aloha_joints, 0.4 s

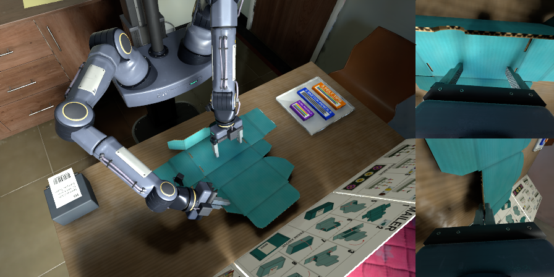R joints 33 75 49 61 -16 41 -17, 688 -123 56, 36 75 -56, -21 65 73, 3. L joints -37 58 -20 98 -21 23 46, 501 21 17, 25 1 -97, -5 100 0, 100. Torso joints 491. Base. Camera 865 -319 847, -44 30 -85, 53 85 2
[-0.651, 1.010, -0.347, 1.711, -0.359, 0.402, 0.802, 0.91, 0.579, 1.308, 0.862, 1.068, -0.273, 0.709, -0.293, 0.02, 0.491, 0.000, 0.000, 0.000]

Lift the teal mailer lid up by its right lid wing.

[-0.639, 1.035, -0.343, 1.710, -0.362, 0.378, 0.796, 0.91, 0.620, 1.345, 0.992, 0.978, -0.256, 0.980, -0.555, 0.00, 0.490, 0.000, 0.000, 0.000]
